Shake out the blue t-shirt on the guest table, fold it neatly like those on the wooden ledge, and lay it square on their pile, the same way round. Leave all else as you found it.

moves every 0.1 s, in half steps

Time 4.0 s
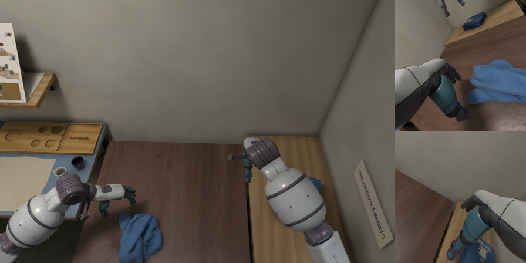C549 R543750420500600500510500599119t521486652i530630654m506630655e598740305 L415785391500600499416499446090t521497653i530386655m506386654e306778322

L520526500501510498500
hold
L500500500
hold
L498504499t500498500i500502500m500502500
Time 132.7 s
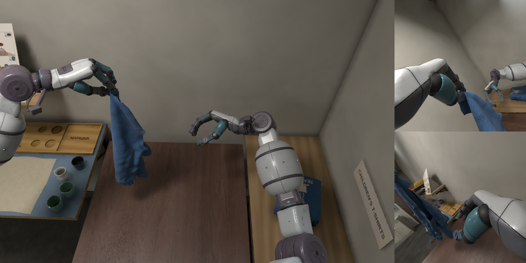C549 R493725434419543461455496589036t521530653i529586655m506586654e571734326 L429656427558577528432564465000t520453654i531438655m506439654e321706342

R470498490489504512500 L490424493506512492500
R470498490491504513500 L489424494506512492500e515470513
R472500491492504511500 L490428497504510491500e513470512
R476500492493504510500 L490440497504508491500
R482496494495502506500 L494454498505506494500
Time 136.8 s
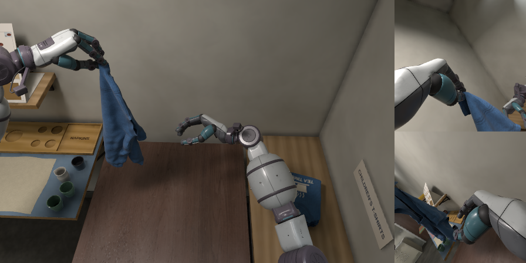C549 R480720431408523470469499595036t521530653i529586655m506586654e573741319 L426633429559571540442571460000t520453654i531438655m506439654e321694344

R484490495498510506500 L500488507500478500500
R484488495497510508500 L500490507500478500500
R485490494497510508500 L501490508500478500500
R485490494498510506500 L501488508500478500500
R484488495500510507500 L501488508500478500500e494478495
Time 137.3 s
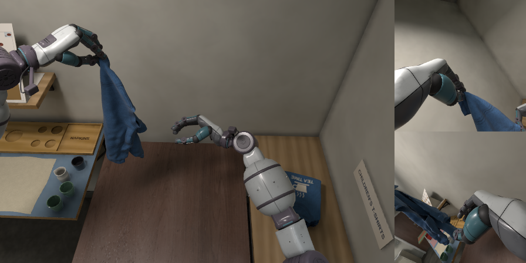C549 R476717430404518478477499597036t521530653i529586655m506586654e575742316 L426630431550571550451570449000t520453654i531438655m506439654e319689343

R482490494498510509500 L502488507503478500500e495478496
R482490494497510508500 L501488508502478501500
R485490494498510506500 L501490508500478500500
R485488494498510506500 L501490508500478500500
R484490495498510506500 L501490508500478500500
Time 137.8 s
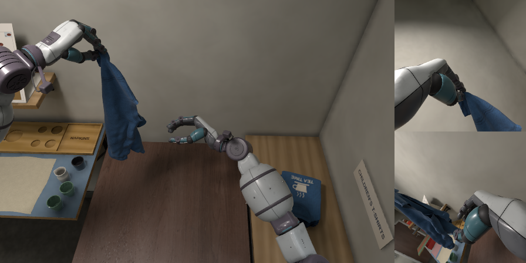C549 R471714429402512486486500599036t521530653i529586655m506586654e577742313 L425627434539571559461571441000t520453654i531438655m506438654e319684343

R486490495498508506500 L501490506500482500500
R491494496499504504500 L502492504500488500500
R494498498500502503500
L500498503502498501500
hold
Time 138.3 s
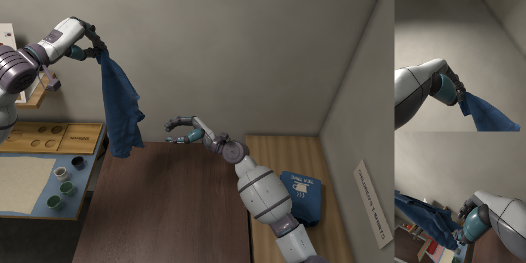C549 R469713429401509489489500599036t521530653i529586655m506586654e577742312 L425626435535571562466571438000t520453654i531438655m506438654e321682344

R500500500
hold
hold
hold
hold
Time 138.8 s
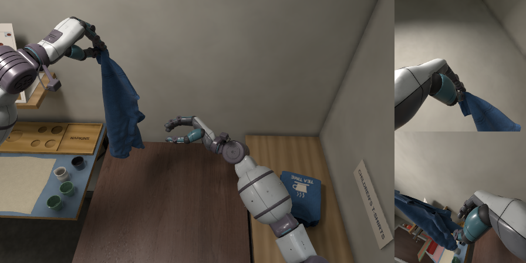C549 R469713429401509489489499599036t521530653i529586655m506586654e577742312 L425626435535570562465571439000t520453654i531438655m506438654e321682344

hold
hold
hold
hold
hold
hold
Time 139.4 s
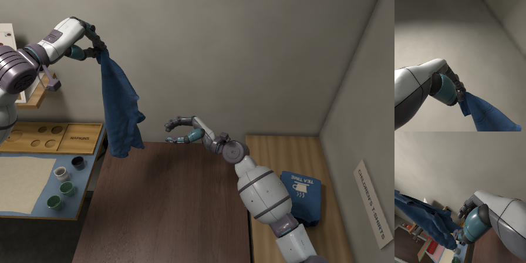C549 R469713429401509489489499599036t521530653i529586655m506586654e577742312 L425626435535570562465571439000t520453654i531438655m506438654e321682344

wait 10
R492500501
R480500503
R466498502
R458498504 L498500499
R453498503
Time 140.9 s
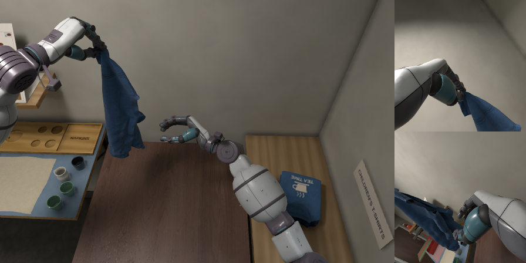C549 R463713429401509489489500599036t521530653i529586655m506586654e575742315 L425626435535570562465571439000t520453654i531438655m506438654e321682344

R454498501e490492520
R454500498
R456498500
R454500498
R454498498
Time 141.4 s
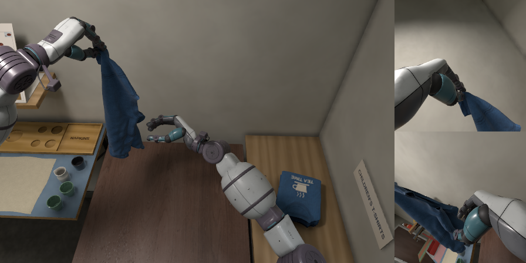C549 R451712430401509489489499599036t521530653i529586655m506586654e572741320 L425626435535570562465571439000t520453654i531438655m506438654e321682344

R455500497
R455498494
R456500492
R456498492
R455498494e490488520 L500500500
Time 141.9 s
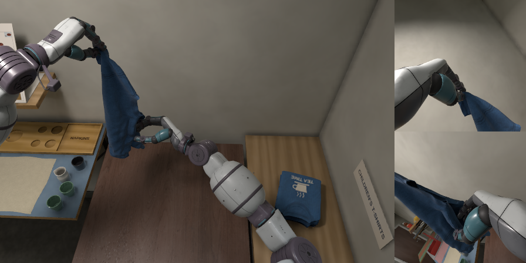C549 R440712429401509489489500599036t521530653i529586655m506586654e568741325 L425626435535570562465571439000t520453654i531438655m506438654e321682344

R456500492e490486520
R463500493
R475500494
R487498498
R496498499
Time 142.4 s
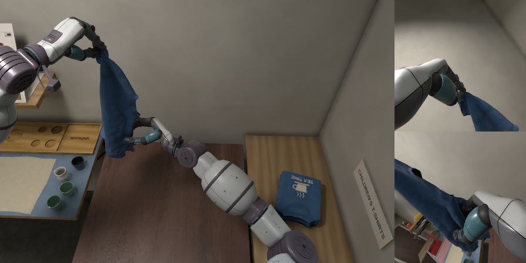C549 R432712427401509489489500599036t521530653i529586655m506586654e566739329 L425626435535570562465571439000t520453654i531438655m506438654e321682344

hold
hold
hold
hold
hold
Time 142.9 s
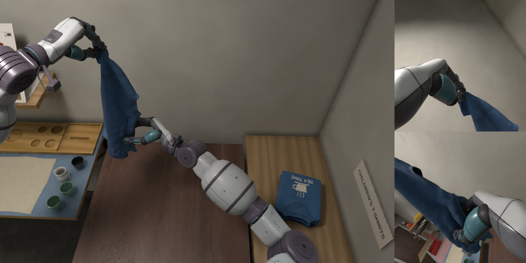C549 R432712427401509489489500599036t521530653i529586655m506586654e566739329 L425626435535570562465571439000t520453654i531438655m506438654e321682344

hold
hold
hold
hold
hold
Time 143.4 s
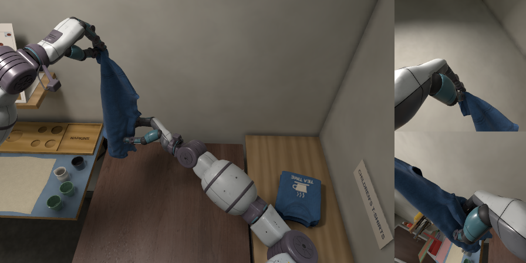C549 R432712427401509489489500599036t521530653i529586655m506586654e566739329 L425626435535570562465571439000t520453654i531438655m506438654e321682344

hold
hold
hold
hold
hold
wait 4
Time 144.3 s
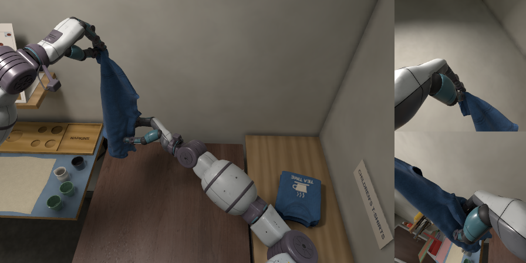C549 R432712427401509489489500599036t521530653i529586655m506586654e566739329 L425626435535570562465571439000t520453654i531438655m506438654e321682344

R496500499
R493500500
R491500498
R491500498
hold
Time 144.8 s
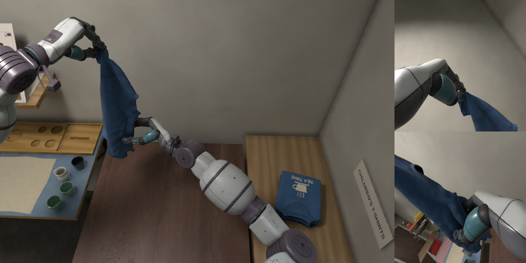C549 R430712427401509489489499599036t521530653i529586655m506586654e565739330 L425626435535570562465571439000t520453654i531438655m506438654e321682344

hold
R500500500
hold
Rt500501500i500499500m500499500
Rt500505500i500495500m500496500
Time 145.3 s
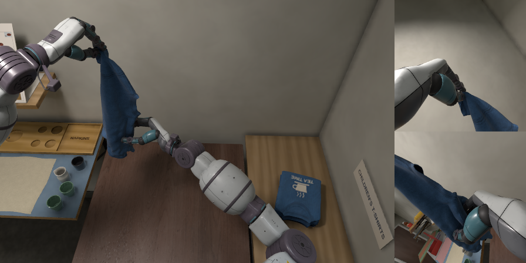C549 R430712427401509489489500599035t521530653i529586655m506585654e565739330 L425626435535570562465571439000t520453654i531438655m506438654e321682344

Rm500495500
Rt500505500i500495500m500495500
Rt500504500i500495500m500495500
Ri500495500m500495500
Rt500504500i500495500m500495500
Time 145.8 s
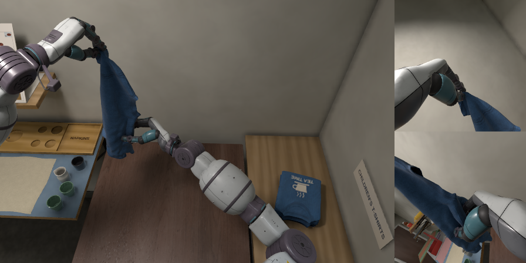C549 R430712427401509489489500599021t522537653i529577655m506577654e565739330 L425626435535570562465571439000t520453654i531438655m506438654e321682344

Rt500504500i500495500m500495500
Rt500504500i500495500m500495500
Rt500504500i500495500m500495500
Rt500504500i500495500m500495500
Rt500504500i500494500m500495500
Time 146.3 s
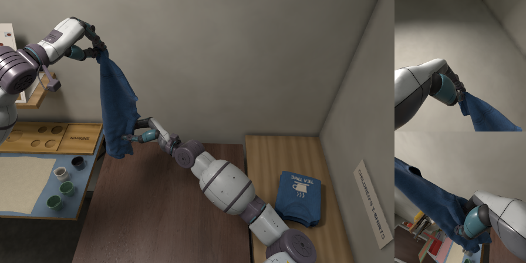C549 R430712427401509489489500599008t522542653i529571655m506570654e565739330 L425626435535570562465571439000t520453654i531438655m506438654e321682344

Rt500505500i500494500m500495500
Rt500505500i500493500m500495500
Rt500505500i500493499m500495500
Rt500506500m500495500
Rt500507500m500496500
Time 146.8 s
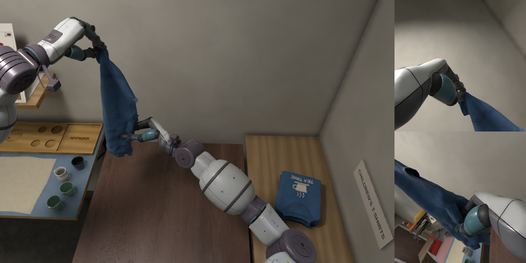C549 R430712427401509489489500599000t521546654i530566656m506563655e565739330 L425626435535570562465571439000t520453654i531438655m506438654e321682344

Rt501513496i500489496m500497498
Rt502526490i499480492m500492496
Rt504537483i498473488m501488493
hold
Rm501490495
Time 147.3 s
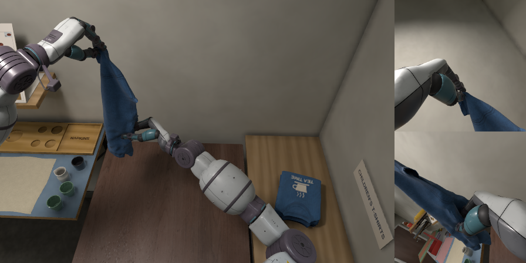C549 R430712427401509489489500599000t522547654i531564655m507560654e565739330 L425626435535570562465571439000t520453654i531438655m506438654e321682344

hold
hold
hold
hold
hold
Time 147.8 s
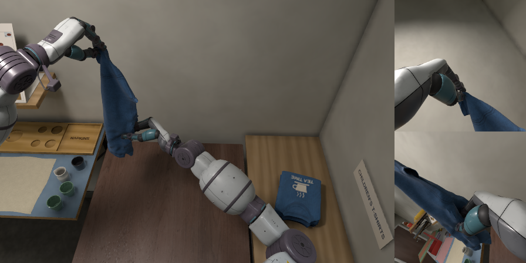C549 R430712427401509489489500599000t522547654i531564655m505559653e565739330 L425626435535570562465571439000t520453654i531438655m506438654e321682344

hold
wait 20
R514498501501500496500 L493508500498498499500
R533498502504502491500 L484518498497498500500
R556494502509502482500 L474532495496496502500
R567492500509502477500 L468540493496496502500
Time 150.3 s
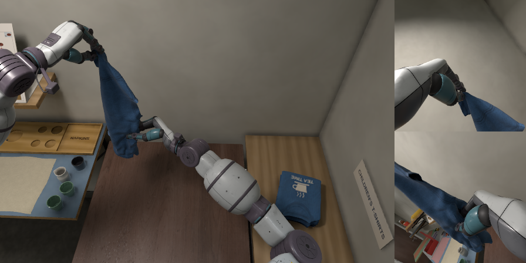C549 R436712427402516490490498599000t522547654i531564655m505559653e569736328 L422629435533572561466570437000t520453654i531438655m506438654e319684342

R573488502512502474500 L465546494496496502500
R570490502512502474500e544454478 L465546494496496502500e468520476
R567490500512502474500e541454478 L468548496496496502500
R566490499512502474500e537458477 L474548495496496502500
R564488500513502475500e534462478 L478548496495496504500
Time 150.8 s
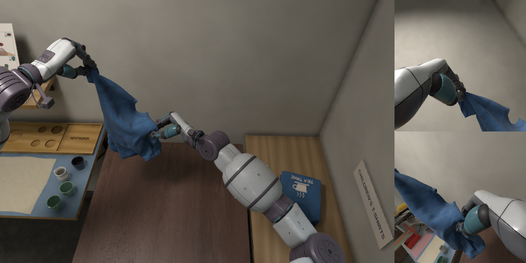C549 R454710427408538496491490599000t522547654i531564655m505559653e580725321 L414642433530574560467567434000t520453654i531438655m506438654e311690337

R562488501511502476500e530462480 L482548494493496502500
R560490499511502476500e527464480 L488550496494494501500
R556486499512502474500 L492550497496494502500
R551486498513504472500 L497554498495494504500
R550482497513508472500 L501552498493494502500
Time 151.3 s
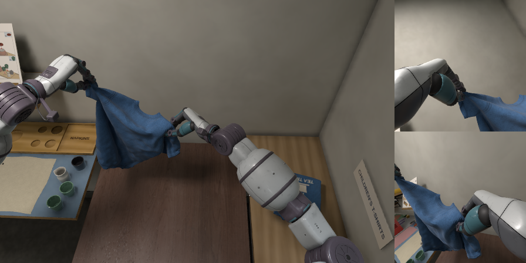C549 R470708427419558503490481598000t522548654i531564656m505559653e587715316 L411655432526577559469564430000t520453654i531438655m506438654e307696334

R548478496513508472500 L502554497492492501500
R548472496515508473500 L502556497490492503500
R545466496515510473500 L502554497492492504500e498514496
R544464495515510473500 L505556496493494502500e498516496
R542460494514508471500 L505558496493492502500e498518496
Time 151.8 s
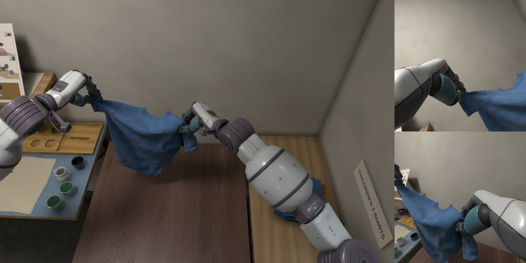C549 R482701427436575517493472596000t522548654i531564656m505558653e592707311 L411669431520581555473559424000t520453654i531437655m506438654e307701333

R540458492513508472500 L505562496492492504500
R536452494513510472500 L507558498493492502500
R536452494513510472500 L507562498493492502500
R535448493514508471500 L510562497492492504500
R532448494515508473500 L511560496492492504500
